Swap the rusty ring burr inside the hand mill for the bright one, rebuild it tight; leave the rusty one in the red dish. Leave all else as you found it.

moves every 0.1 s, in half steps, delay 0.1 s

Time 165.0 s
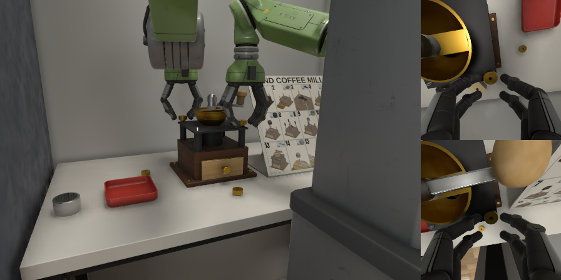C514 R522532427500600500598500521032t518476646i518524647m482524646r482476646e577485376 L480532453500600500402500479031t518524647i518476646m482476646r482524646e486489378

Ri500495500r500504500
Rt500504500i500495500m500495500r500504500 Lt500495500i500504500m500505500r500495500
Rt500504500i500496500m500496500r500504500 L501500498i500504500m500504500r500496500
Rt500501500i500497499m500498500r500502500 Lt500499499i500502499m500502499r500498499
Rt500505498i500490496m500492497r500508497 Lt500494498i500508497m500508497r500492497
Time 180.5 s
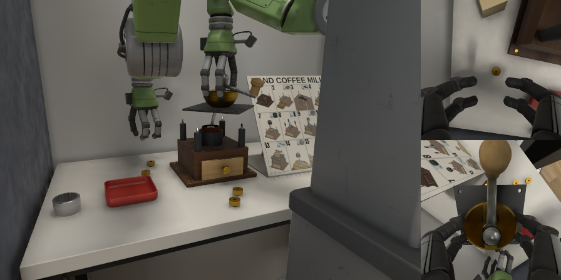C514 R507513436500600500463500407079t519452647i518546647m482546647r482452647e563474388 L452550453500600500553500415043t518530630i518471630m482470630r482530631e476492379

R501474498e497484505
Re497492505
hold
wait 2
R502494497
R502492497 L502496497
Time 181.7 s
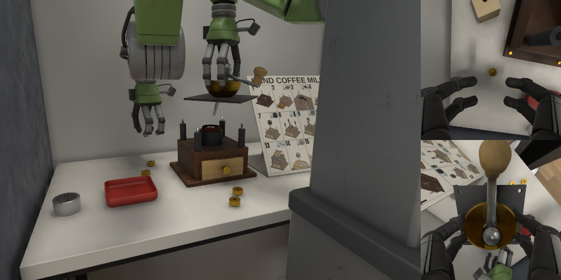C514 R510508432500600500457500410079t519452647i518546647m482546647r482452647e566471385 L457545451500600500551500414043t518530630i518471630m482470630r482530631e478493376

R557502441500526500500 L569436472500508500500
R573502453498528499500 L586436471500510500500
R587500473499530497500 L597446472498510499500
R593496494499532497500 L606464476498510499500
R593494510498534499500 L608484481498510499500
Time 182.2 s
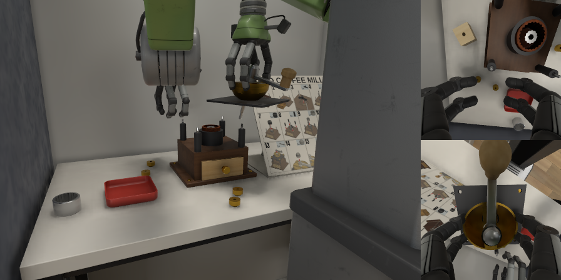C514 R529509423499600501436500423079t519452647i518546647m482546647r482452647e581474373 L479531444500600501544501410044t518530630i518471630m482470630r482530631e486495371

R592492521498534499500 L599504483498508499500
R592492526499532497500 L585514484498508499500
R590492525499532497500 L566520484498506499500
R589492524499532497500 L548518487
R590492522499528497500 L529512492501502498500
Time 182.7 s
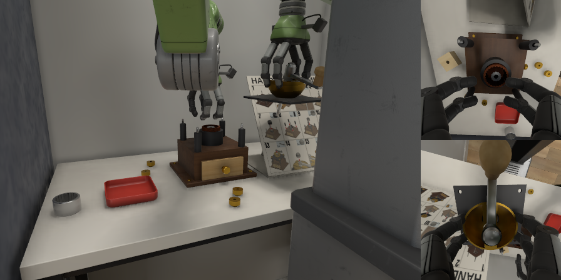C514 R552508429499600500417499445079t519452647i518546647m482546647r482452647e585473365 L499535441499600500539500408044t518530630i518471630m482470630r482530631e493497368

R572492516501520498500 L515506495
R539496505501510498500 L505500496500502500500
R512496500t499518499i501468495m501467494r501534494
Ri501468495m501467494r501534494
R499494497499500497500i501468495m501467494r501534494
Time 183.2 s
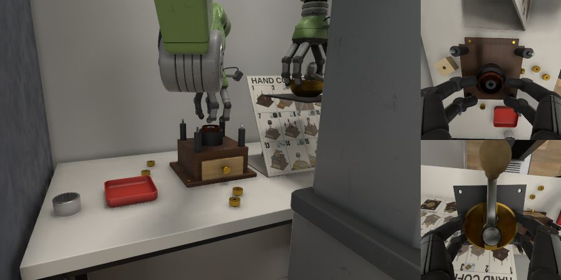C514 R562507432499600500412499453079t519452647i518546647m482546647r482452647e584472363 L501535440499600500538500407044t518530630i518471630m482470630r482530631e493498368

Ri501468495m501467494r501534494
Ri501468495m501467494r501534494
Ri501468495m501467494r501534494
Ri501468495m501467494r501534494
Ri501468495m501467494r501534494 L499508497
Ri501468495m501467494r501534494 L499520497
Ri501468495m501467494r501534494 L499524497
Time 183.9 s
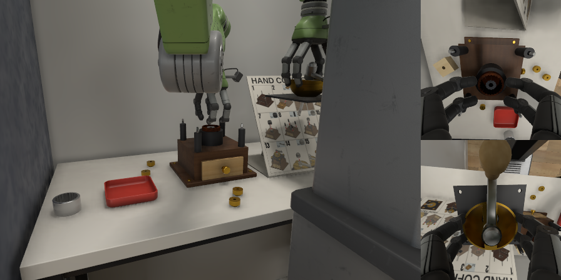C514 R562507432500600500412500453079t519452647i518546647m482546647r482452647e584472363 L501538440499600500538500408044t518530630i518471630m482470630r482530631e493498367

Ri501468495m501467494r501534494 L499524497
Ri501468495m501467494r501534494 L499520497
Ri501468495m501467494r501534494 L500514496
Ri501468495m501467494r501534494 L499506497
Ri501468495m501467494r501534494
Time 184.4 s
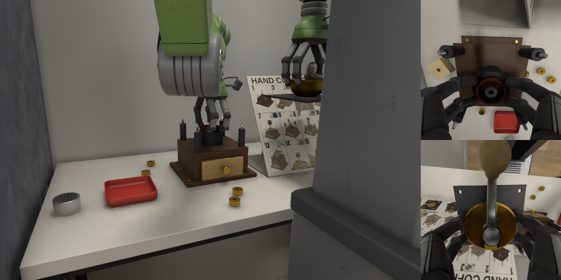C514 R562507432500600500412500453079t519452647i518546647m482546647r482452647e584472363 L501542440499600500538500408044t518530630i518471630m482470630r482530630e493499366

Ri502468495m501467494r501534494
Ri502468495m502467494r502534494
Ri502468495m502467494r502534494 Lt500498500m500501500r500499500
Ri502468495m502467494r502534494 Lt500492500i500506500m500506500r500494500
Ri502468495m502467494r502534494 Lt500488500i500511500m500512500r500488500
Ri502468495m502467494r502534494 Lt501500500i500501500m500501500r500499500
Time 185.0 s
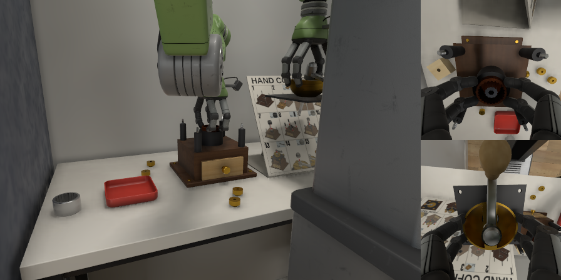C514 R562507432500600500412500453079t519452647i518546647m482546647r482452647e584472363 L501542440500600500538500408034t518525631i518475630m482473631r482526630e493499366

Ri502468495m502467494r502534494 Lt500496498i500506497m500508497r500494497
Ri502468495m502467494r502534494 Lt500491494i500514492m500516491r500486492
Ri502468495m502467494r502534494 Lt500488494i500518491m500519490r500482491
Ri502468495m502467494r502534494
R498494496i502468495m502467494r502534494 L499496495t500489495
Ri502468495m502467494r502534494 L499492495
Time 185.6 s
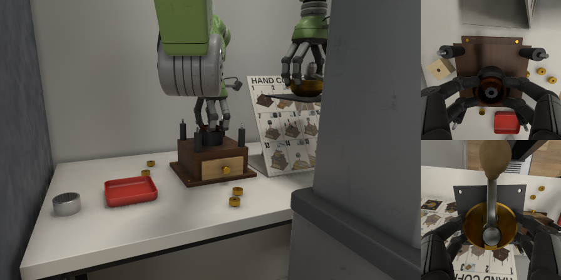C514 R562507432500600500412500453079t519452647i518546647m482546647r482452647e584472363 L501542440499600500538500407034t519525630i518475630m482474630r482526630e493499366

Ri502468495m502467494r502534494 L499486497
Ri502468495m502467494r502534494 L499480497
Ri502468495m502467494r502534494 L499474497
Ri502468495m502467494r502534494 L499468497
Ri502468495m502467494r502534494 L499462497
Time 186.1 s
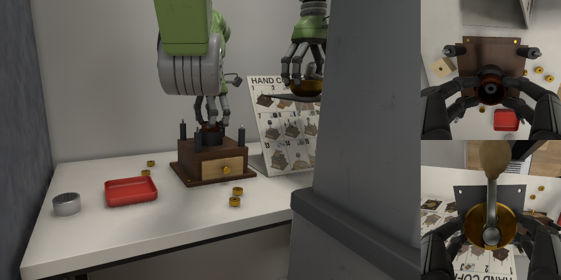C514 R561507432500600500412500453079t519452647i518546647m482546647r482452647e584472363 L501538440500600500538500407034t519525630i518475630m482474630r482526630e493498367

Ri502468495m502467494r502534494 L499460497
Ri502468495m502467494r502534494 L498462499
Rt499519499i502468495m502467494r502534494 L499472497
Ri502468495m502467494r502534494 L499478497
Ri502468495m502467494r502534494 L500488496
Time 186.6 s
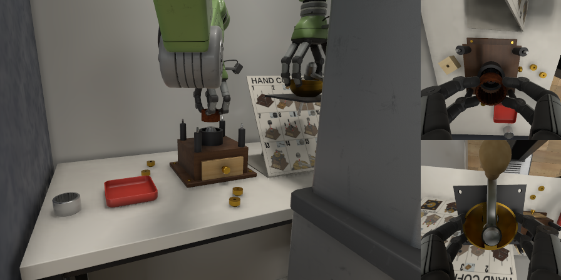C514 R561507432500600500412500453079t519452647i518546647m482546647r482452647e584472363 L501530440499600500538500408034t519525630i518475630m482474630r482526630e494495369

Ri502468495m502467494r502534494
Ri502468495m502467494r502534494
Ri502468495m502467494r502534494
Ri502468495m502467494r502534494
Ri502468495m502467494r502534494
Ri502468495m502467494r502534494
Ri502468495m502467494r502534494 L493496493
Ri502468495m502467494r502534494 L483496490
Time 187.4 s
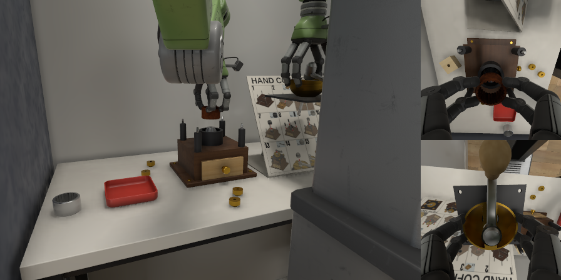C514 R561507432500600500412500453079t519452647i518546647m482546647r482452647e584472363 L501529440499600500538500407034t519525630i518475630m482474630r482526630e493494368

Ri502468495m502467494r502534494 L465496481
Ri502468495m502467494r502534494 L447494472
Ri502468495m502467494r502534494 L430502457
Ri502468495m502467494r502534494 L415516443
Ri502468495m502467494r502534494 L409536430
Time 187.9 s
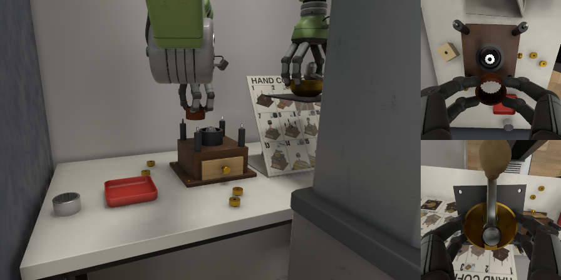C514 R561507432500600500412500453079t519452647i518546647m482546647r482452647e584472363 L486530432500600501538501407034t519525630i518475630m482474630r482526630e489495360

Ri502468495m502467494r502534494 L411556422
Ri502468495m502467494r502534494 L417570421
Ri502468495m502467494r502534494 L420576420
Ri502468495m502467494r502534494 L424574428500500500500
Ri502468495m502467494r502534494 L433570438
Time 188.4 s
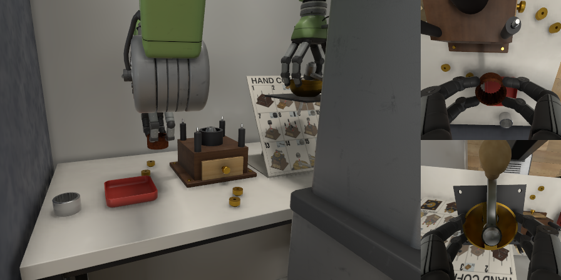C514 R561507432500600500412500453079t519452647i518546647m482546647r482452647e584472363 L465547413501600500538500407034t519525630i518475630m482474630r482526630e487503342

Ri502468495m502467494r502534494 L443558451
Ri502468495m502467494r502534494 L456548461
Ri502468495m502467494r502534494 L470532472
Ri502468495m502467494r502534494 L481518481
Ri502468495m502467494r502534494 L490506489
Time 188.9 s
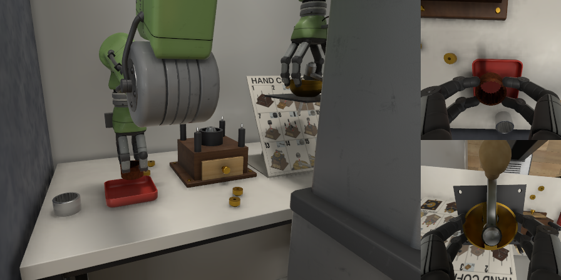C514 R561507432500600500412500453079t519452647i518546647m482546647r482452647e584472363 L454558404501600501538500407034t519525630i518475630m482474630r482526630e489505336

Ri502468495m502467494r502534494 Le498480499
Ri502468495m502467494r502534494 L501500498i501517492m501519491r501481490
Ri502468495m502467494r502534494
Ri502468495m502467494r502534494 L501498498
Ri502468495m502467494r502534494 Le499480502
Ri502468495m502467494r502534494
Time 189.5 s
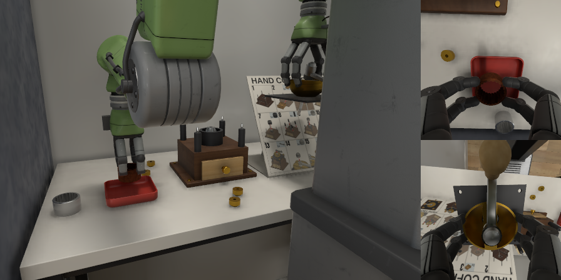C514 R561507432500600500412500453079t519452647i518546647m482546647r482452647e584472363 L454558404500600500538500407034t519525630i518475630m482474630r482526630e489505336

Ri502468495m502467494r502534494
Ri502468495m502467494r502534494
Ri502468495m502467494r502534494 L501508498i501517492m501519491r501481490
Ri502468495m502467494r502534494 L501524498i501517492m501519491r501481490
Ri502468495m502467494r502534494 L501532498i501517492m501519491r501481490
Ri502468495m502467494r502534494 L499532497i501517492m501519491r501481490
Ri502468495m502467494r502534494 L499524497i501517492m501519491r501481490
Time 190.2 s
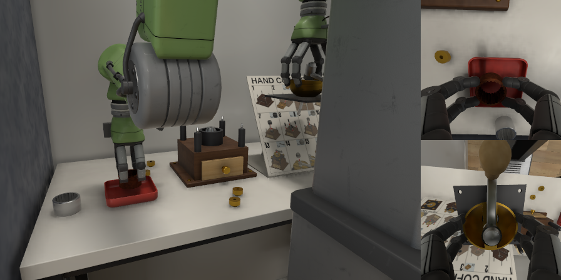C514 R561507432500600500412500453079t519452647i518546647m482546647r482452647e584472363 L454564404500600500538500407034t519525630i518475630m482474630r482526630e489505335

Ri502468495m502467494r502534494 L501516498i501517492m501519491r501481490
Ri502468495m502467494r502534494 L501508498i501517492m501519491r501481490
Ri502468495m502467494r502534494 L502504497i501517492m501519491r501481490
Ri502468495m502467494r502534494 Li501517492m501519491r501481491
Ri502468495m502467494r502534494 Li501517492m501519491r501481491
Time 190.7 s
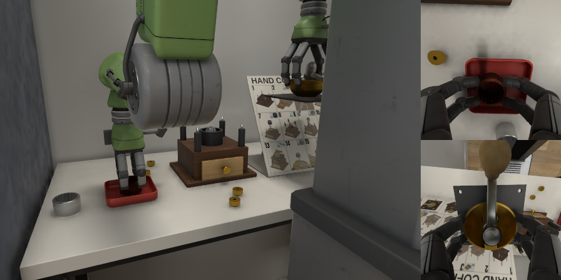C514 R561507432500600500412500453079t519452647i518546647m482546647r482452647e584472363 L454567404500600500538500407034t519525630i518475630m482474630r482526630e489505335

Ri502468495m502467494r502534494 Lt500490495i501515493m501517492r501483492
Ri502468495m502467494r502534494 Lt500495498i501507497m501508497r501492497
Ri502468495m502467494r502534494 Lt500501500i500500501m500500501r500500501
Ri502468495m502467494r502534494 Li500499500m500499500r500501500
Ri502468495m502467494r502534494 Lt500502500i500498500m500498500r500502500
Ri502468495m502467494r502534494 Lt500503500i500497500m500497500r500503500
Ri502468495m502467494r502534494 Lt500504500i500496500m500496500r500504500
Ri502468495m502467494r502534494 Lt500504500m500496500r500503500
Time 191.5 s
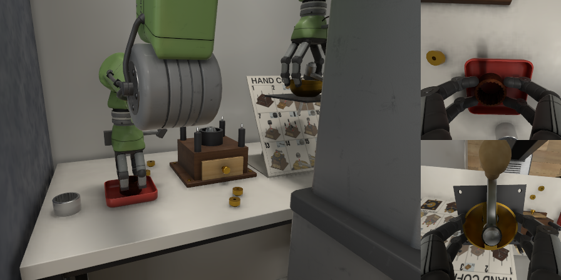C514 R561507432500600500412500453079t519452647i518546647m482546647r482452647e584472363 L454567404500600500538500407040t519528630i518472630m482471630r482529630e489506335

Ri502468495m502467494r502534494 Li500497500m500498500
Ri502468495m502467494r502534494
Ri502468495m502467494r502534494 Lt500501501
Ri502468495m502467494r502534494 L499492497i500499501r500501501
Ri502468495m502467494r502534494 L499482497
Ri502468495m502467494r502534494 L489472491
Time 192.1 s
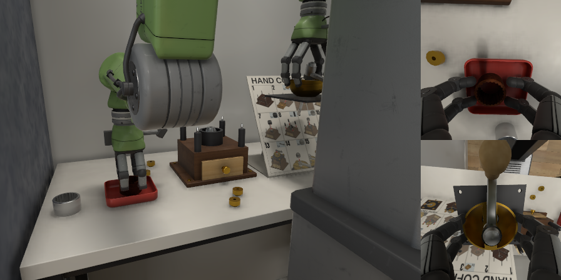C514 R561507432500600500412500453079t519452647i518546647m482546647r482452647e584472363 L454566404500600500538500407047t519531631i518469630m482469630r482531630e489505335

Ri502468495m502467494r502534494 L473464479
Ri502468495m502467494r502534494 L450466460
Ri502468495m502467494r502534494 L429474440
Ri502468495m502467494r502534494 L421486430
Ri502468495m502467494r502534494 L420494428
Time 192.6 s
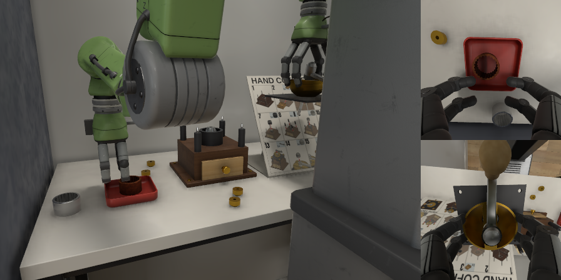C514 R561507432500600500412500453079t519452647i518546647m482546647r482452647e584472363 L442559395500600501538501407047t519531631i518468631m482469630r482532631e489505334

Ri502468495m502467494r502534494 L433506438
Ri502468495m502467494r502534494 L446514450
Ri502468495m502467494r502534494 L464518466497500501500
Ri502468495m502467494r502534494 L479512480
Ri502468495m502467494r502534494 L492506490
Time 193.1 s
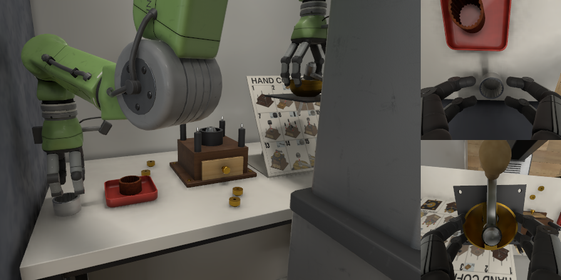C514 R561507432500600500412500453079t519452647i518546647m482546647r482452647e584472363 L428561383501600500538500407047t519531631i518468631m482469630r482532631e488505335

Ri502468495m502467494r502534494
Ri502468495m502467494r502534494
Ri502468495m502467494r502534494
Ri502468495m502467494r502534494
Ri502468495m502467494r502534494
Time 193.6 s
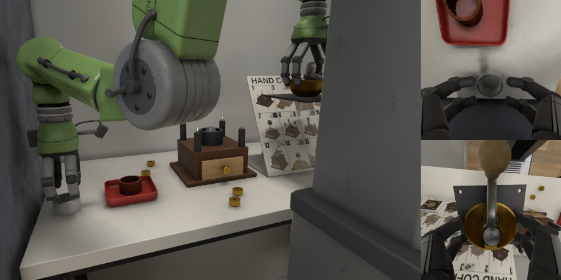C514 R561507432500600500412500453079t519452647i518546647m482546647r482452647e584472363 L428562382500600500538500407047t519531631i518468631m482469630r482532631e488505335

Ri502468495m502467494r502534494
Ri502468495m502467494r502534494
Ri502468495m502467494r502534494
Ri502468495m502467494r502534494 L498506499
Ri502468495m502467494r502534494 L496516500
Ri502468495m502467494r502534494 L497522498
Ri502468495m502467494r502534494 L499522497
Ri502468495m502467494r502534494 L501518498
Ri502468495m502467494r502534494 L501512498
